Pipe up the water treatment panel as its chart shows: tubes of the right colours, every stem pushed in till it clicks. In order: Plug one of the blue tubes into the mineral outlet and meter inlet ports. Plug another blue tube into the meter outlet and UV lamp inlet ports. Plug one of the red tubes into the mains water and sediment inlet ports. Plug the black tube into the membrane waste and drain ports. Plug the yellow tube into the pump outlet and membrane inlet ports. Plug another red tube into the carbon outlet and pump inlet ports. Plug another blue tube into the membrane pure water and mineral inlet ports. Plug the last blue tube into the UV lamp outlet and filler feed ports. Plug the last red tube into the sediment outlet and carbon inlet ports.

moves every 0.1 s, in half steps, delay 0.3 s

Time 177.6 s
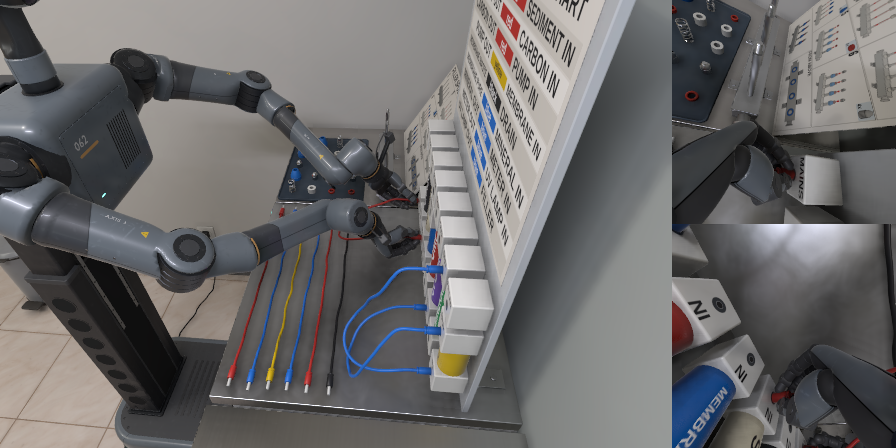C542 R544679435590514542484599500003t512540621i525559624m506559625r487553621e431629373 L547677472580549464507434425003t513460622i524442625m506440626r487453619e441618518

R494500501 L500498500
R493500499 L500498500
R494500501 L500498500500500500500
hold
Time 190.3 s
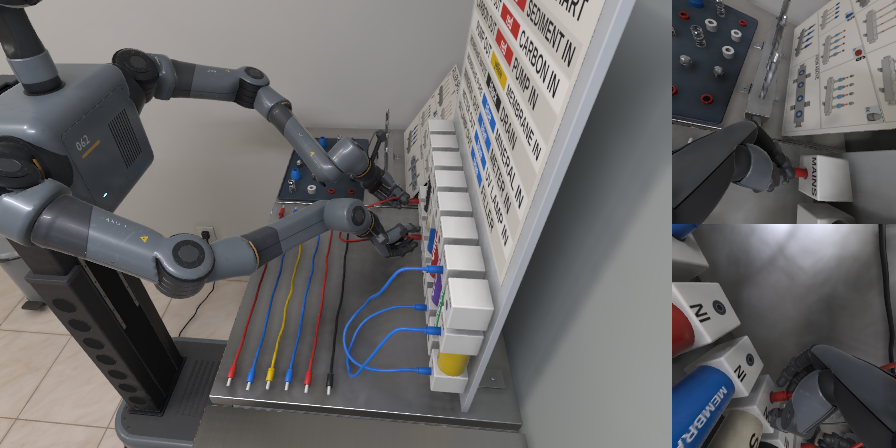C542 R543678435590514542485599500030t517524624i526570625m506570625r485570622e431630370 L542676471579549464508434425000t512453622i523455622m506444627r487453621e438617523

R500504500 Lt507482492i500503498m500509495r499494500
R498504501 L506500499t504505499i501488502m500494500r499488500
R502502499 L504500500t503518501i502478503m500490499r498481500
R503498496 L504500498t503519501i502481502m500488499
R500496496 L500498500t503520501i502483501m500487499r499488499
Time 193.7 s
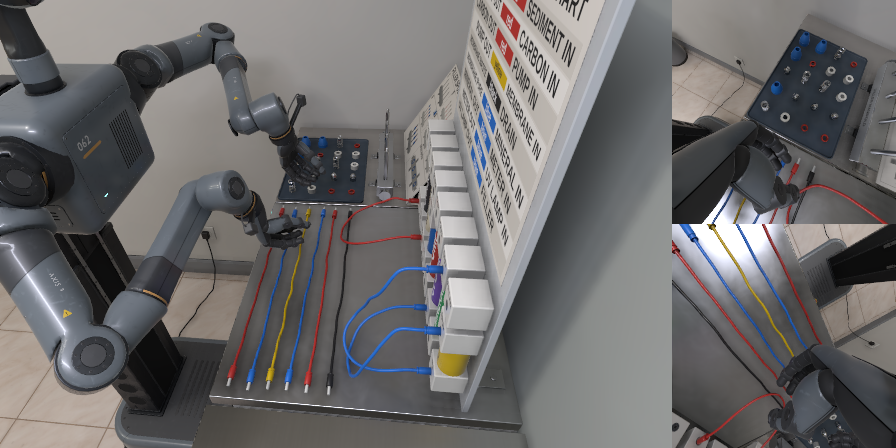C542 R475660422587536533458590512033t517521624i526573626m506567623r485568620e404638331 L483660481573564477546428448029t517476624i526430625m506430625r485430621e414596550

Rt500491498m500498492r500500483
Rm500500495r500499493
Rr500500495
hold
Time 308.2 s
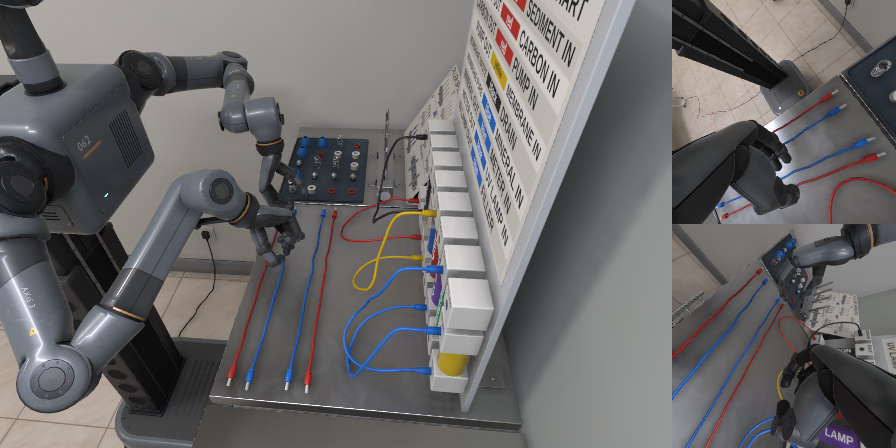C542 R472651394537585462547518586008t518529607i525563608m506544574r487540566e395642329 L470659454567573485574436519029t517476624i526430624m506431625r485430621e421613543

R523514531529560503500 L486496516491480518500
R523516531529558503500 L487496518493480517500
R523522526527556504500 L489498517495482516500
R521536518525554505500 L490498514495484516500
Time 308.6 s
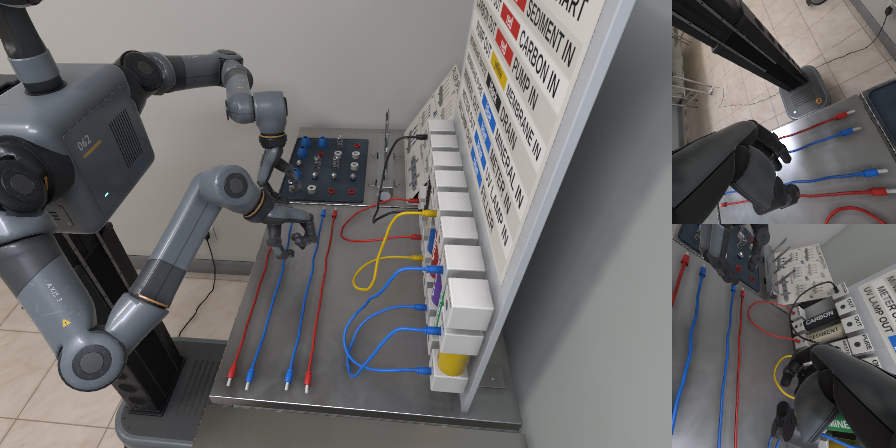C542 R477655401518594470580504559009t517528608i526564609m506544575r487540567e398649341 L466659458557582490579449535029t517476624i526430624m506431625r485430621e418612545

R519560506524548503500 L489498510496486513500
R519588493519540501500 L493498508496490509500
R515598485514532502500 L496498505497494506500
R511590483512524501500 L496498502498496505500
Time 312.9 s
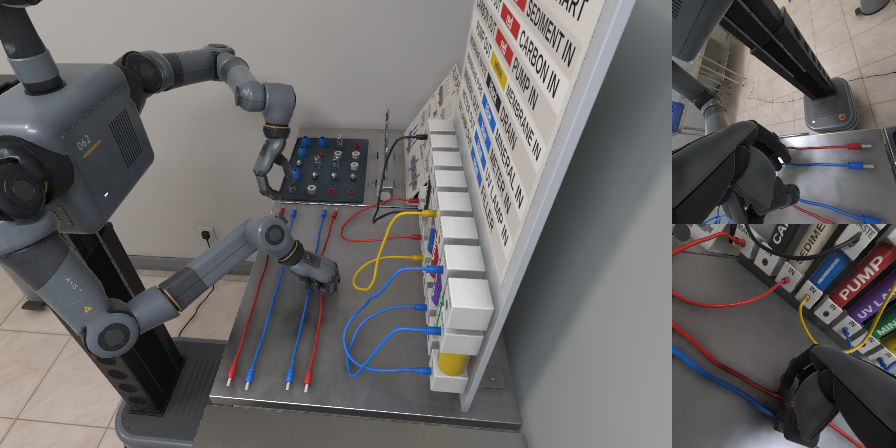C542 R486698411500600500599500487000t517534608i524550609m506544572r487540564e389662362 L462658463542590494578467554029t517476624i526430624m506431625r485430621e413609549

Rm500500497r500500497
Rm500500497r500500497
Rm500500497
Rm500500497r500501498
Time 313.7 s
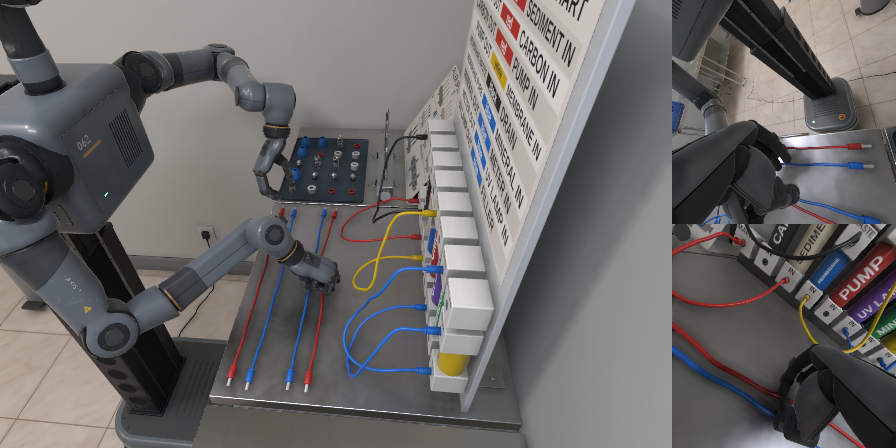C542 R486698411500600500599500487000t517535608i524550609m506544565r487541558e389662362 L462658463542590494578467554029t517476624i526430624m506431625r485430621e413609549

R500444500500500496500r500501499
R496426502499502494500e514496497
R497410506497504490500e518494500
R495404507496504488500e519494506
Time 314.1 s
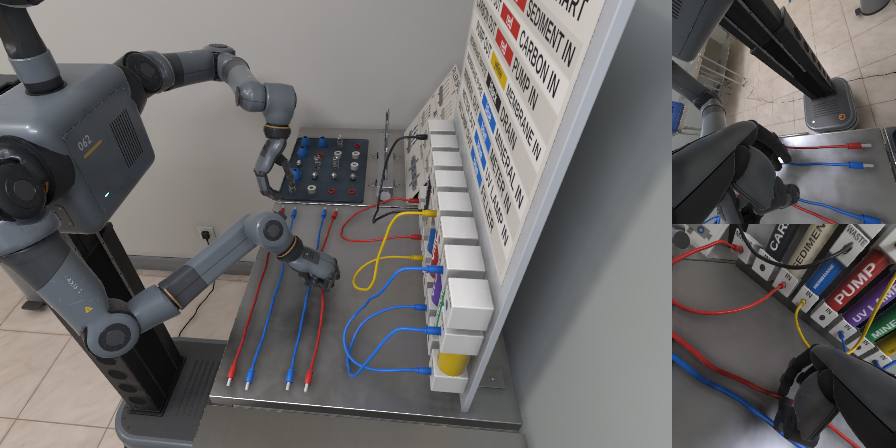C542 R486693411501600501599499487000t517535608i524550609m506545563r486542556e389662362 L462658463542590494578467554029t517476624i526430624m506431625r485430621e413609549

R496400509498504488500e523494510
R495398507498504488500e529492512
R495398507497504486500e532488515
R495400507497504486500e540482511
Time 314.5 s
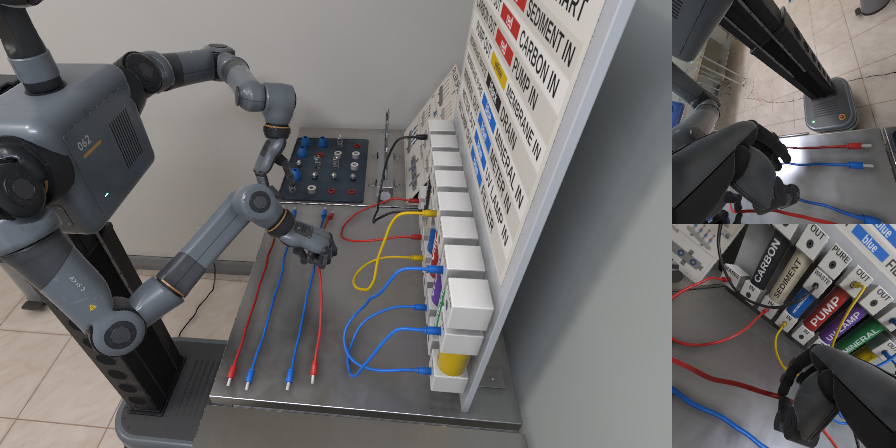C542 R485673412509600499598491485000t517535608i524550609m506545563r486543556e392661362 L462658463542590494578467554029t517476624i526430624m506431625r485430621e413609549

R494400510497504486500e555470496
R489402517495506482500e555468496
R482408523495506478500e546474510
R472416537493508470500e534480518
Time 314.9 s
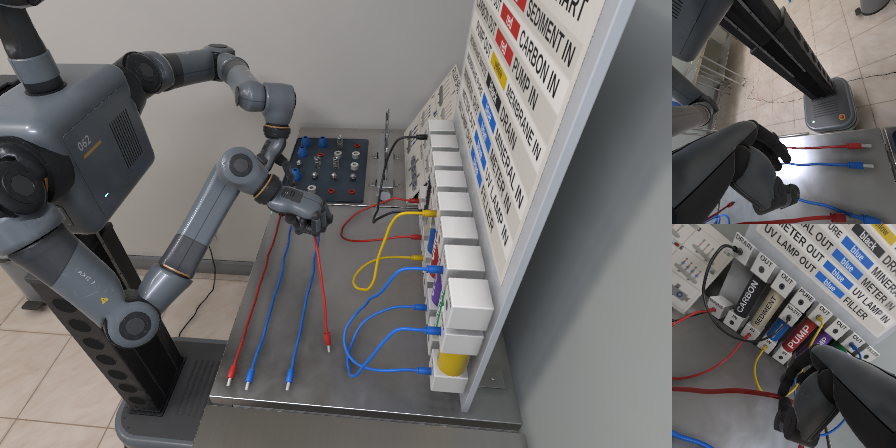C542 R484650414520598497596480482000t517535608i524550609m506545563r486543556e399659365 L462658463542590494578467554029t517476624i526430624m506431625r485430621e413609549

R464426548491508462500e531482520
R461444550490508463500
R460466541491508471500e509496527
R463490528496506484500e494506523
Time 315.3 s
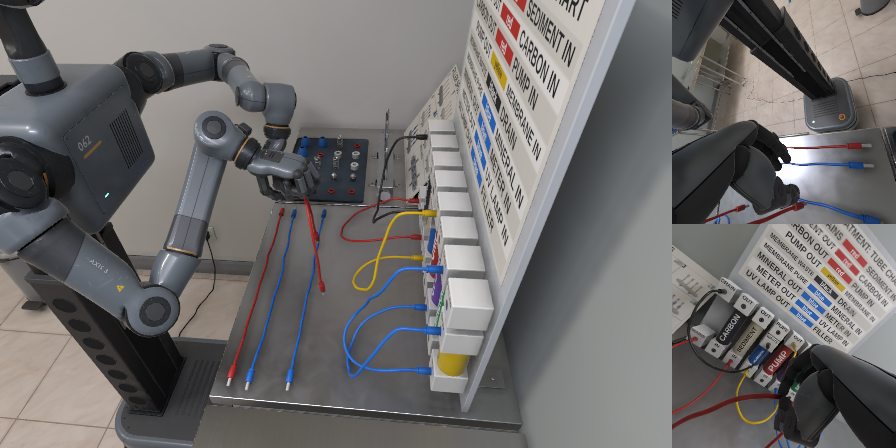C542 R480630420539592491589460478000t517535608i524550609m506545563r486543556e409653366 L462658463542590494578467554029t517476624i526430624m506431625r485430621e413609549

R466510518499502494500
R473524509499502498500
R481530503
R489536497500502500500 L499502498
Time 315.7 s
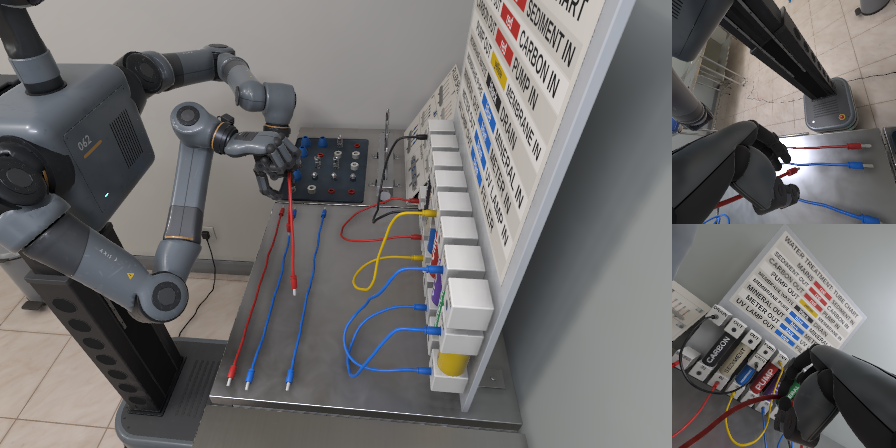C542 R472624428555582484579443477000t517535608i524550609m506545563r486543556e412652371 L462658464542590494578467554029t517476624i526430624m506431625r485430621e413609549

R495536491500504500500 L500504496
R498534483 L500510487
R498530474501502502500e468516478 L498516479
R497526463501504502500e454522481 L498520474
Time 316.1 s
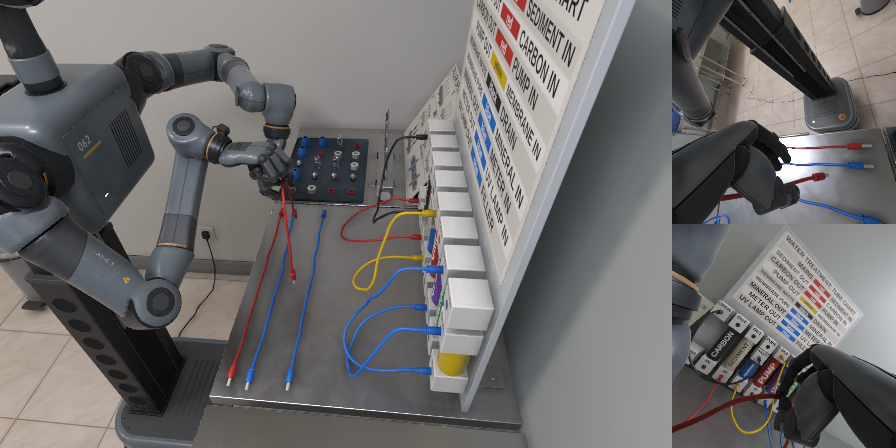C542 R469630429555582483578442476000t517535608i524550609m506545563r486543556e408654370 L462658463542590494578467554029t517476624i526430624m506431625r485430621e413609549

R494522458500504500500e446524483 L497522472
R493520456499504498500e444524484 L497522472
R496518457500506500500e447520485 L497522472
R497516463e459510483 L498520474
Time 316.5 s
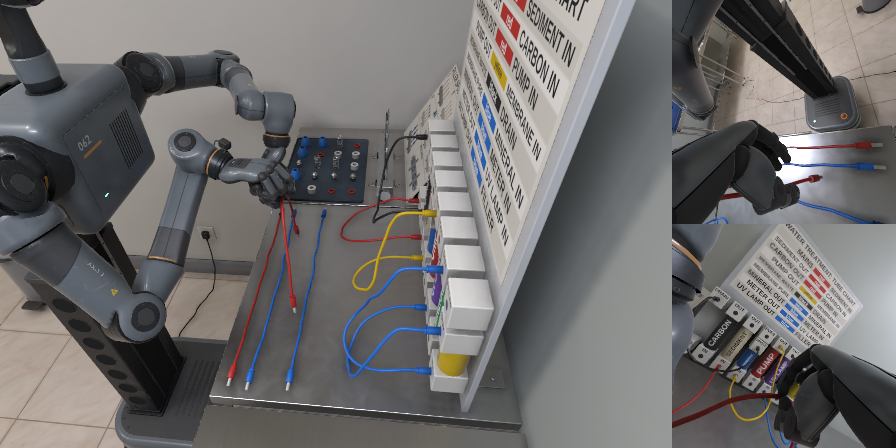C542 R468638422554582482578443473000t517535608i524550609m506545563r486543556e400658365 L462662459542590494578468554029t517476624i526430624m506431625r485430621e415613547

R498514470500502500500 L497518477
R497508481499502498500 L499512485
R498502492 L499506494
hold
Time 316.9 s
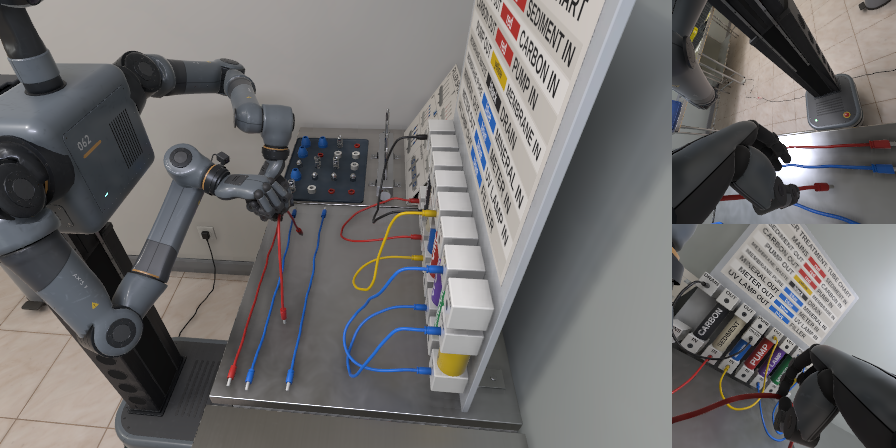C542 R467642413553582480577443471000t517535608i524550609m506545563r486543556e389662361 L461667453542590494578468554029t517476624i526430624m506431625r485430621e418618543

R501500502
L500500500
hold
hold
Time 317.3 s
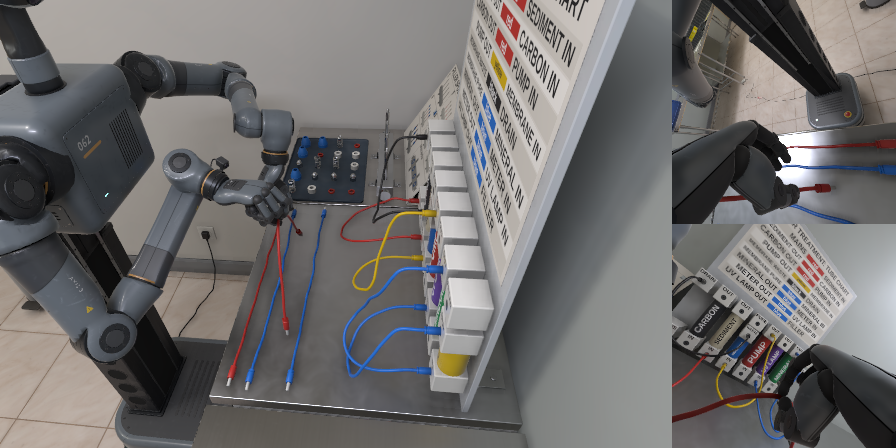C542 R467642412554582480576442471000t517535608i524550609m506545563r486543556e387662359 L461668451542590494578468554029t517476624i526430624m506431625r485430621e419619542

hold
hold
hold
hold
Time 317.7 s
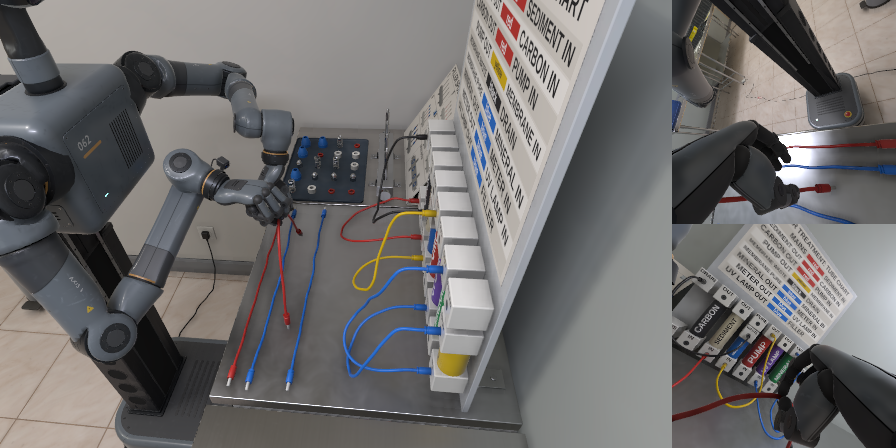C542 R467642412554582480576442471000t517535608i524550609m506545563r486543556e387662359 L461668451542590494578468554029t517476624i526430624m506431625r485430621e419619542

hold
L502506504499500498500
L506518508497502495500
L512542519491504491500
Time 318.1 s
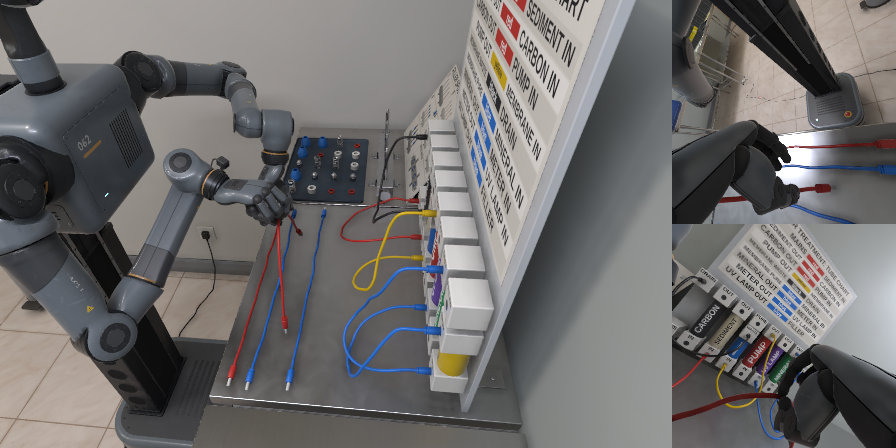C542 R467642412554582480576442471000t517535608i524550609m506545563r486543556e388662359 L461668451542590494578468554029t517476624i526430624m506431625r485430621e419619542

L518562527486508487500
L520562521489508488500
L520552512491506491500
L519540501
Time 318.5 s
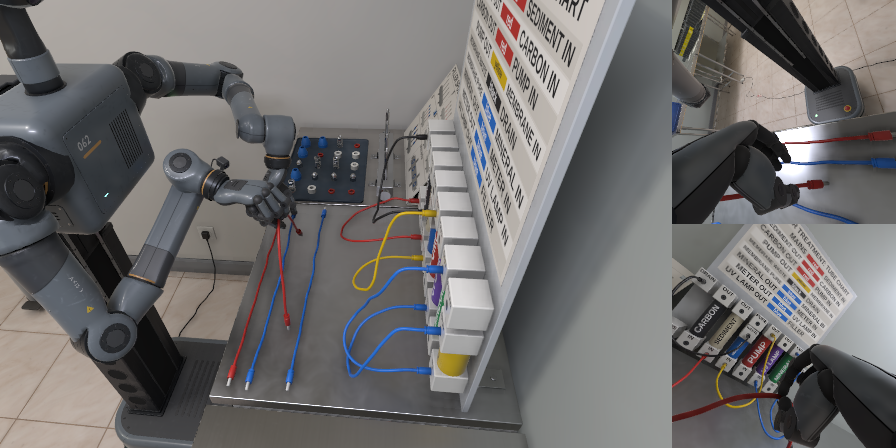C542 R467642412554582480576442471000t517535608i524550609m506545563r486543556e387662359 L463675454546588489577466554029t517476624i526430624m506431625r485430621e416620543

L518532495
L512520494
L505510497
hold
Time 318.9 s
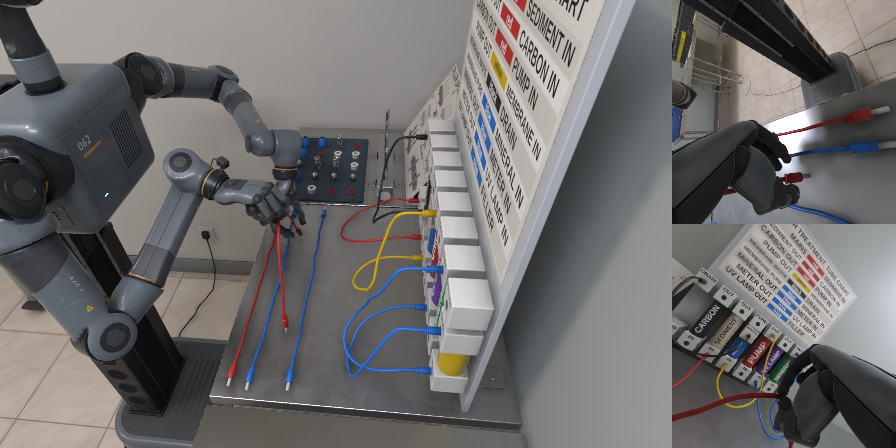C542 R467642412554582480576442471000t517535608i524550609m506545563r486543556e388662359 L468686456550585482578465553029t517476624i526430624m506431625r485430621e411623545

hold
hold
hold
hold
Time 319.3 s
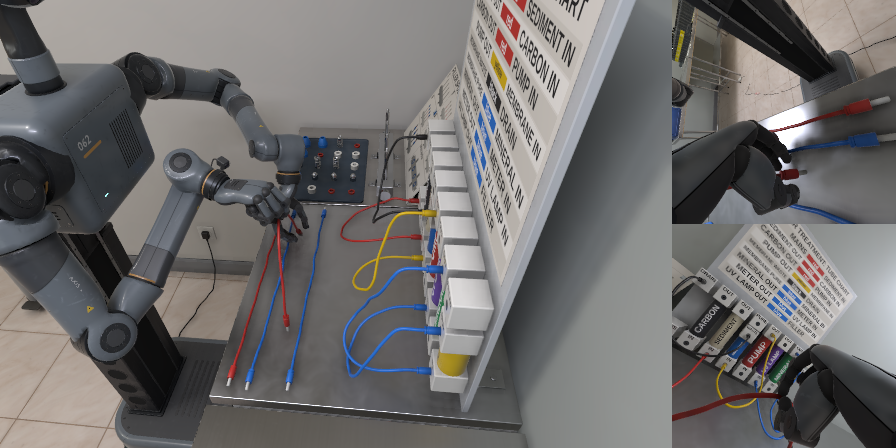C542 R467642412554582480576442471000t517535608i524550609m506545563r486543556e388662359 L469688455550585482578465553029t517476624i526430624m506431625r485430621e412625543

Lt500495500i500504500m500505500r500505500
Lt500490500i499509500m500510500r501511500
Lt500489500i499511500m500511500r501511500
Lt500494498i500503499m500502499r500506500
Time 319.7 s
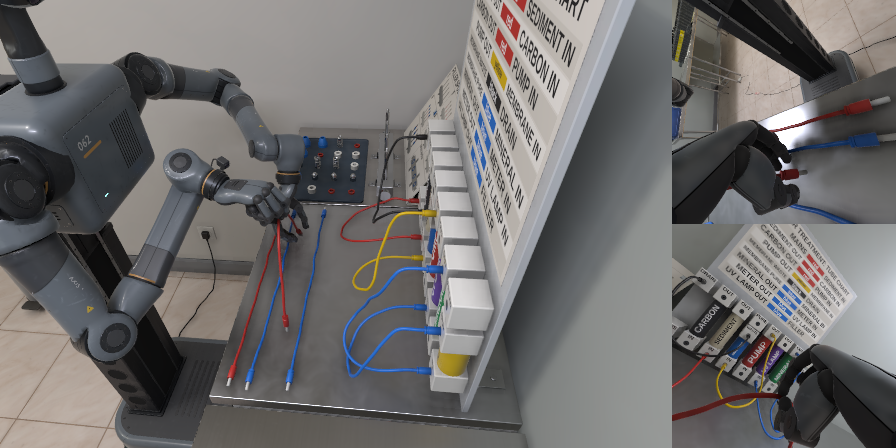C542 R467642412554582480576442471000t517535608i524550609m506545563r486543556e387662359 L469688455550585482577465553029t517476624i526431624m506431625r485430621e412625543

Lt500500499i500501500m500502500
Lt500498499i500502499m500502499r500503500
Lt501486496i499509498m500506498r500502500
Lt503474491i499515495m500508497r500504500
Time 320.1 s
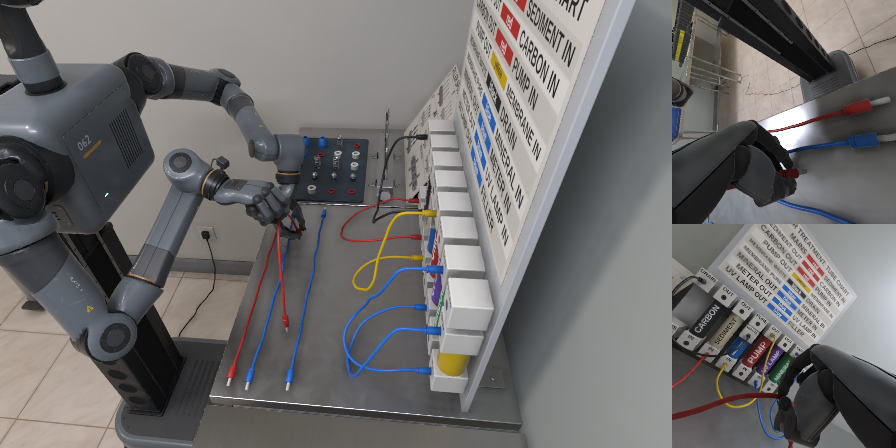C542 R467642412554582480576442471000t517535608i524550609m506545563r486543556e387662359 L469688455550585482577465553010t517466623i525439624m506439624r486441621e412625543

Lt504471487i499517493m500509496
Lt504474488m500510496
Lt504476489r500502499
Lt504478491i499515494
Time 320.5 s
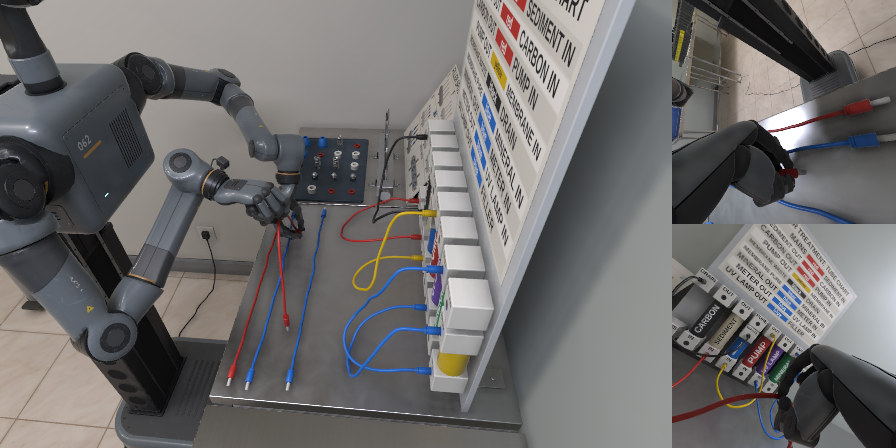C542 R467642412554582480576442471000t517535608i524550609m506545563r486543556e388662359 L469688455550585482577465553005t516462622i525441624m506441625r487444621e412625543

Lt504480492m500510496r500501500
Lt503482493i499513495m500509496
Lt503484494i499512496
Lt503485494i499511496m500508496
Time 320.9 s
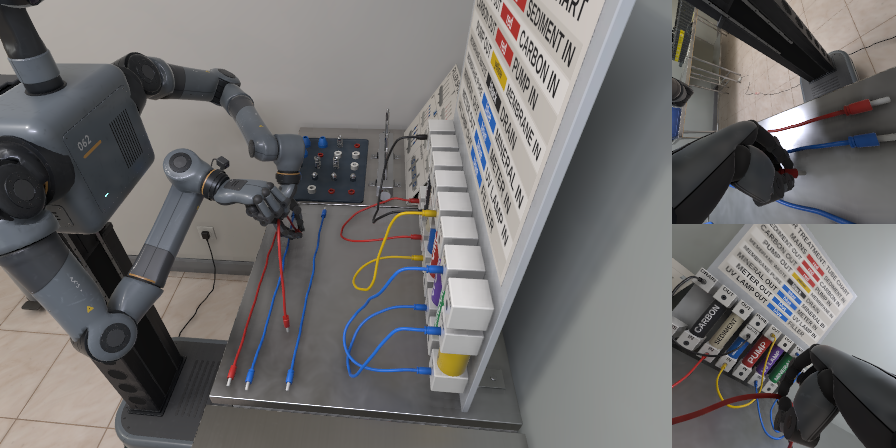C542 R467642412554582480576442471000t517535608i524550609m506545563r486543556e388662359 L469688455550585482577465553004t516462622i525441624m506441625r487446621e412625543

Lt502489496i499508497m500506497
Lt501496499i500503499m500502499
Lt499500500i500499500m500499500r500499500
Lt500501500i500498500m500498500r500498500
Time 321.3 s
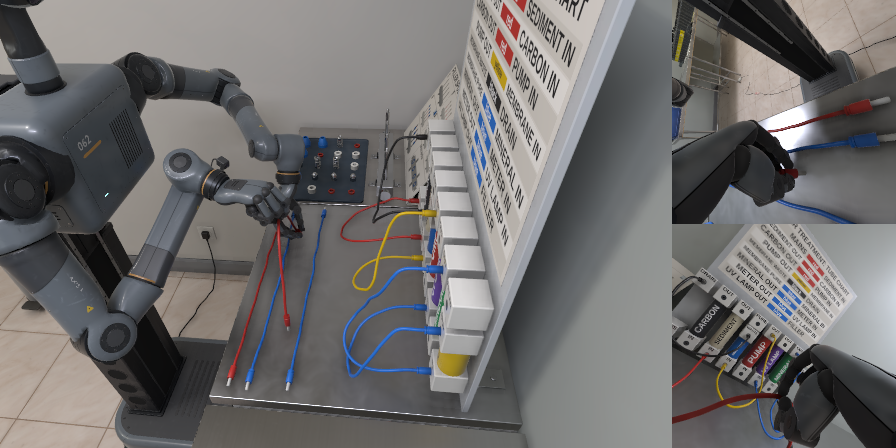C542 R467642412554582480576442471000t517535608i524550609m506545563r486543556e387662359 L469688455550585482577465553005t517463623i525441624m506441624r487447621e412625543

Li500498500m500498500r500497500
Lt500502500i500498500m500498500r500497500
Lt500506500i500495500m500495500r499493500
Lr499492500
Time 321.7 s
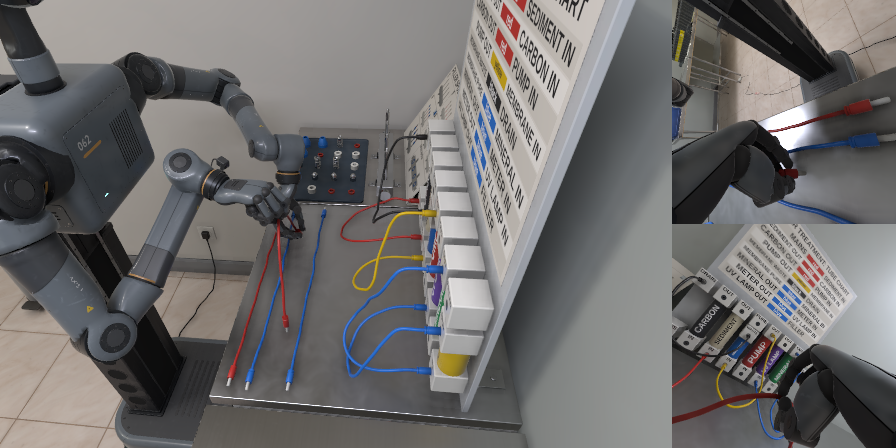C542 R467642412554582480576442471000t517535608i524550609m506545563r486543556e387662359 L469688455550585482577465553009t516465623i525439624m506439625r487445621e412625543

Li500498500r499492500
Lt501502501
hold
hold
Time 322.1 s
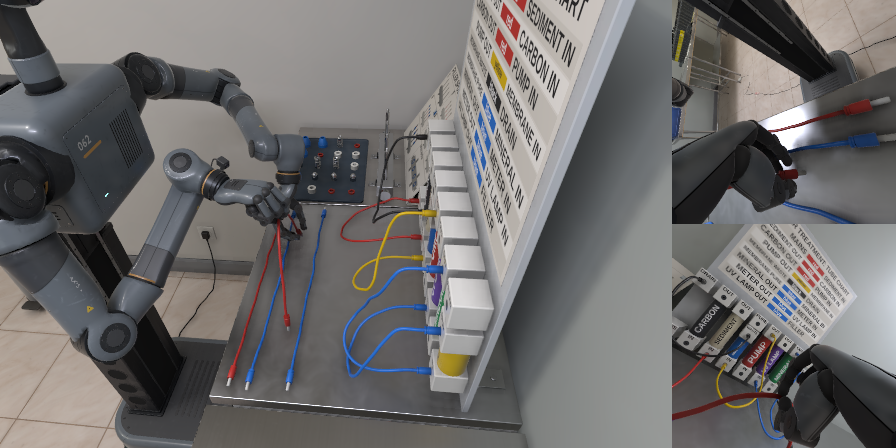C542 R467642412554582480576442471000t517535608i524550609m506545563r486543556e388662359 L469688455550585482577465553018t516469623i525435624m506435625r486439621e412625543

Li500499500
L499502498m500501500
L501502497
L501502497
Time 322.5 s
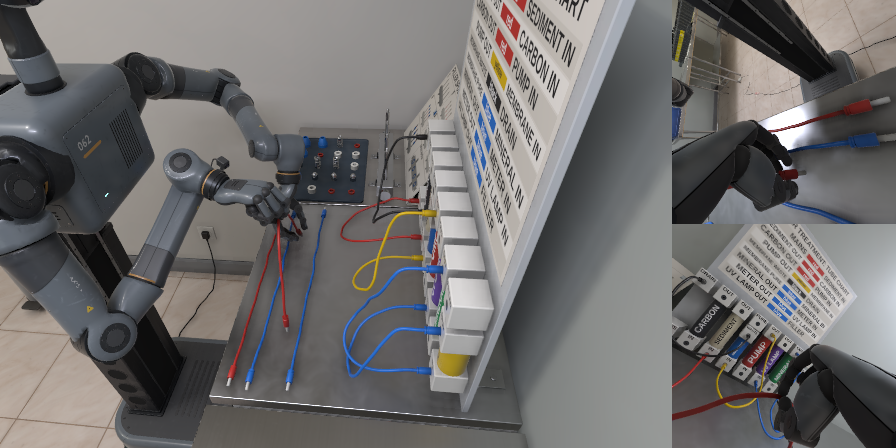C542 R467642412554582480576442471000t517535608i524550609m506545563r486543556e388662359 L469688455550585482577465553020t517472624i525435624m506434625r486434621e412625543

L501502497
hold
hold
hold
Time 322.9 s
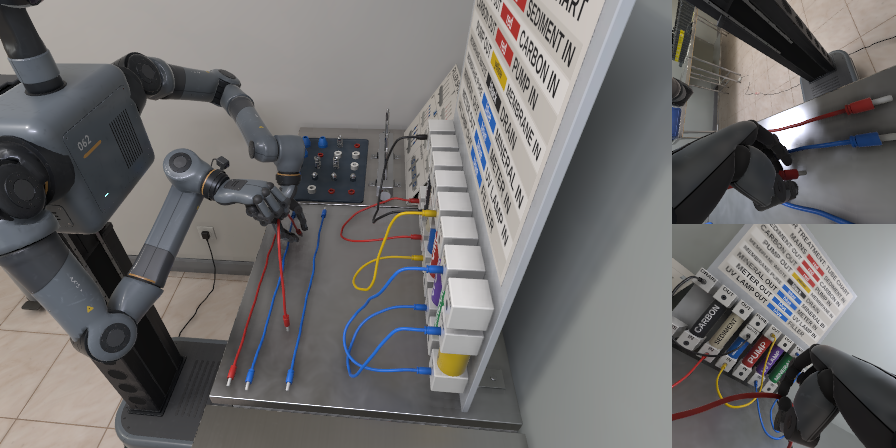C542 R467642412554582480576442471000t517535608i524550609m506545563r486543556e388662359 L469688454550585482578465553020t517472624i525434624m506435625r486434621e413626543

hold
Lt500494500i500504500m500505500r500505500
hold
Lt500494500i500504500m500506500r500505500
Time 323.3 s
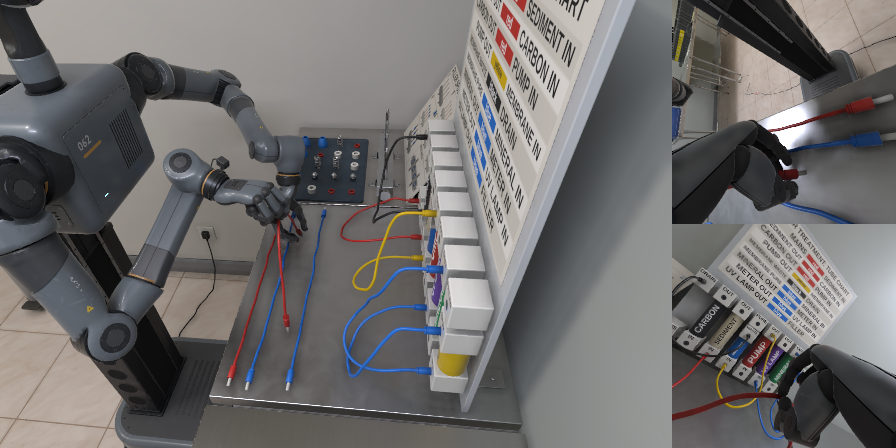C542 R467642412554582480576442471000t517535608i524550609m506545563r486543556e388662359 L469688454550585482577465553020t517472624i525434624m506435625r486434621e413626543

Lt500496500i500504500m500504500r500505500
Li500504500
Lt500495498i500501499m500501499r500505500
Lt501486495i500505498m500503498
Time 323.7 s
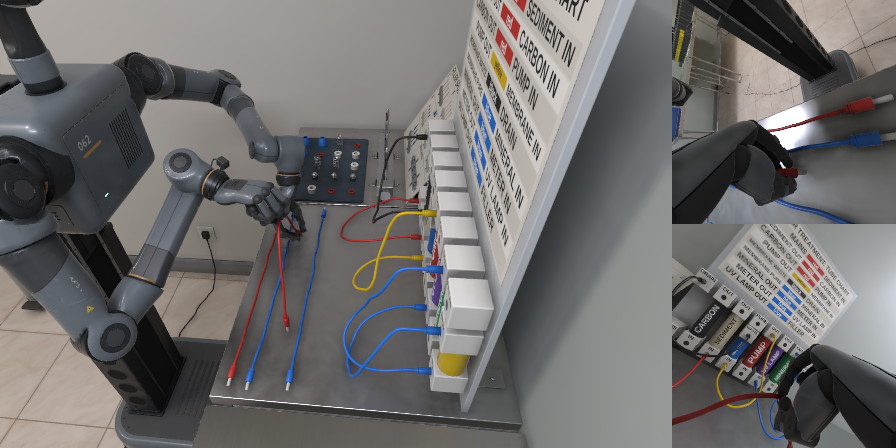C542 R467642412554582480576442471000t517535608i524550609m506545563r486543556e388662359 L469688454550585482577465553010t517466624i525438625m506440625r486439621e413626543

Lt502483493i499507497m500504497
Lt502484494i499509497m500505498
Lt503482493i499511496m500507497
Lt503480492i499513495
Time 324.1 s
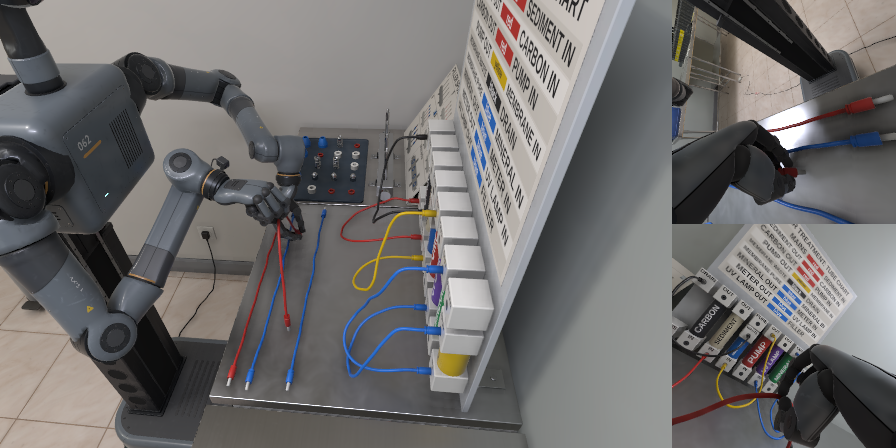C542 R467642412554582480576442471000t517535608i524550609m506545563r486543556e387662359 L469688454550585482577465553006t517463623i525439624m506441624r487445621e413626543

Lm500507497
hold
Lt504482493
hold
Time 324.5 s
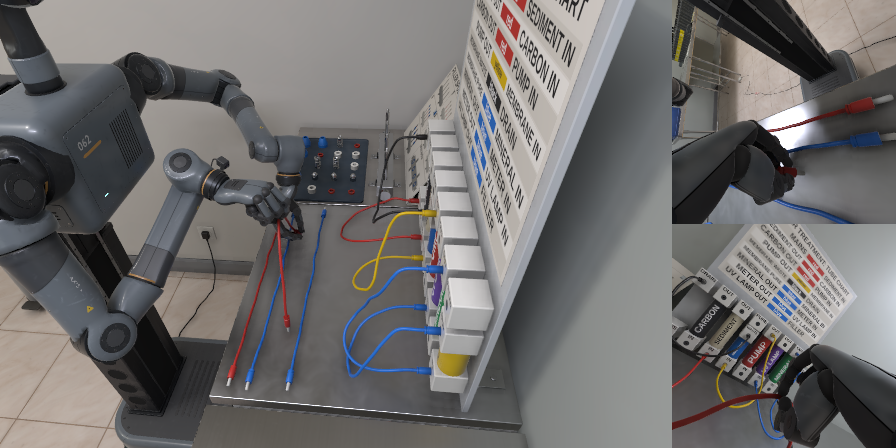C542 R467642412554582480576442471000t517535608i524550609m506545563r486543556e387662359 L469688454550585482577465553004t516461623i525439624m506442624r487445621e413626543

Lt504483494i499512496m500505498
hold
L500496500
L500486500
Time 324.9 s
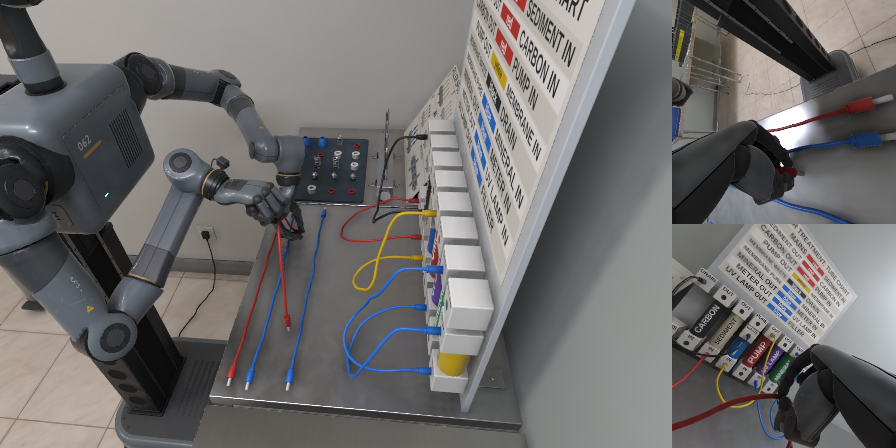C542 R467642412554582480576442471000t517535608i524550609m506545563r486543556e387662359 L469688454550585482577465553004t516461623i525439624m506443624r487445621e413626543

L500462500
L499438498
L500414496499496503500
L502398495499492507500
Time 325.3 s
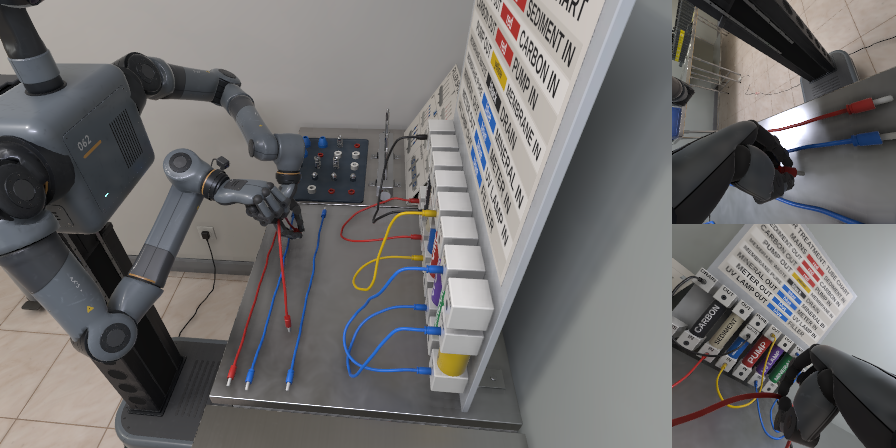C542 R467642412554582480576442471000t517535608i524550609m506545563r486543556e388662359 L469686454550585482577465553004t516461623i525439624m506442624r487445621e413625543

L503388494498488510500
R500502500 L505382493498486510500
R499504503 L504378491497484511500
R498508505 L503378494498484513500
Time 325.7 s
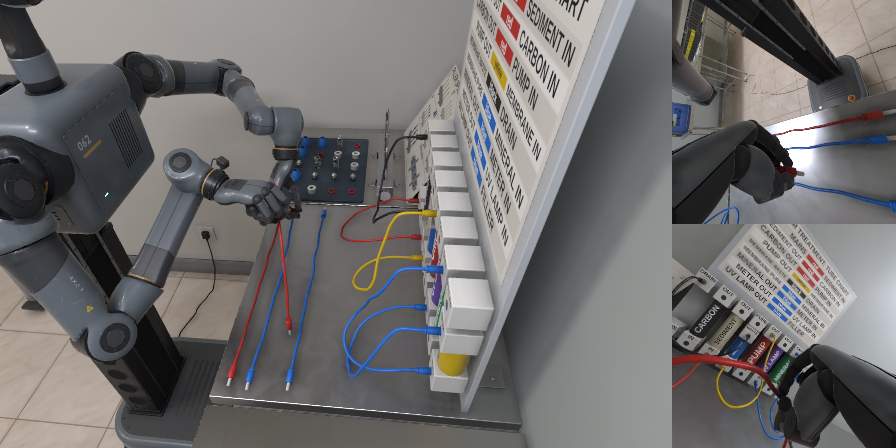C542 R467642412554582480576442471000t517535608i524550609m506545563r486543556e388662359 L469666454549586484576468556003t516461623i525439625m506443624r487445621e415619545

R498512510 L503376494498484513500
R500514513498500501500 L504376491497484511500
R502516517 L504378491497484511500t503482493m500505498r500501500
R503514519 L505380493497484511500e535454480
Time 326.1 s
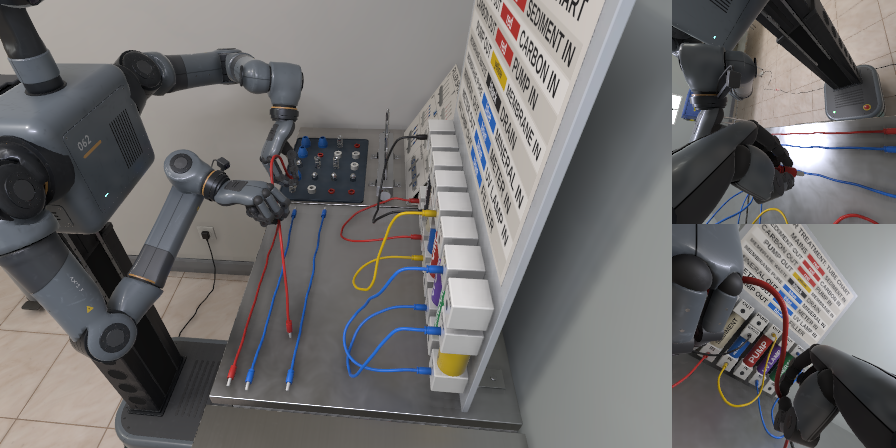C542 R467644412554582480576442470000t517535608i524550609m506545563r486543556e387662359 L470640453543589487571475565003t516461623i525439625m506443624r487445621e420610544

R502510517 L505390493497486511500e532454479
R500508513 L504406495497488508500
R499506507 L503440496498492505500m500506497r500504498
R499510503499500503500 L502468499
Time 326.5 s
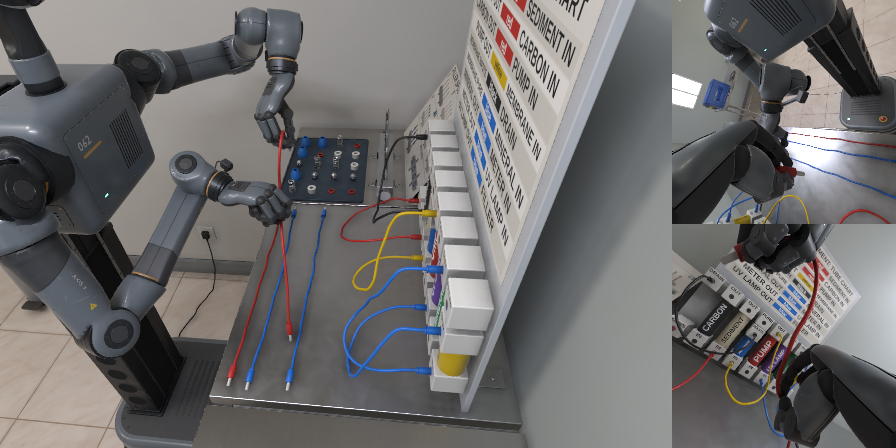C542 R467647416554582479576442471000t517535608i524550609m506545563r486543556e388663361 L470613451537592490565482574003t516460623i525439625m506443624r487445621e428601540

Ri499487492
hold
hold
hold
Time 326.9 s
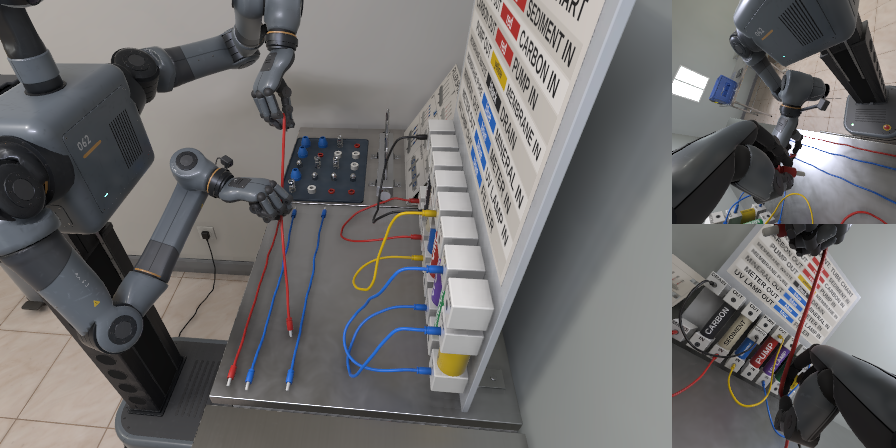C542 R467646419554582480576443470000t517536607i524552608m506545563r486543556e388663363 L470604450534594493562484576003t515460623i525439625m506442625r487443622e432595537

Rt502513495i499487493
Rt502508501i499494502m500498505r500499501
Rt500494512i501516516m500497523r501494513
Rt500471517i503541517m500519551r500506547
Rt500456512i504547510m500554554r498541562 L501490502
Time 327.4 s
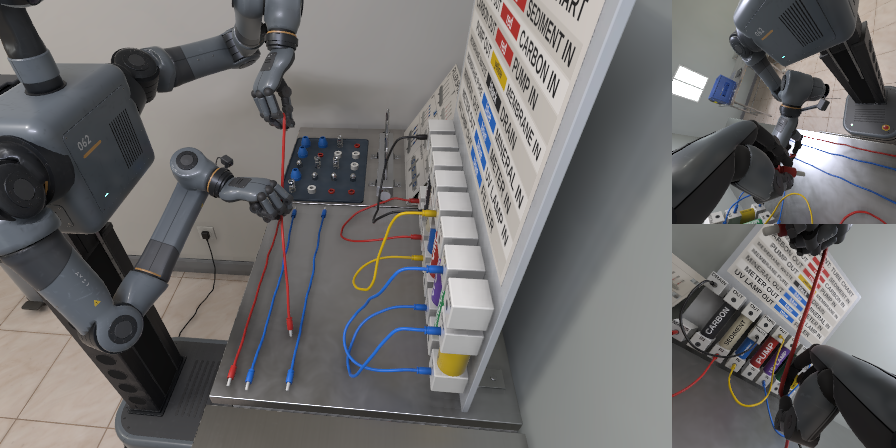C542 R467646419554582480576443470000t517536607i524552608m506545563r486543556e388663364 L470604451534594493563483576003t515460623i525439625m506442625r487443622e432595537

R499500498t501462503i503534499m500562533r495569546
Rt500478497i502515496r496552517
Rt500490497i501507498m500518499
Rr499511498
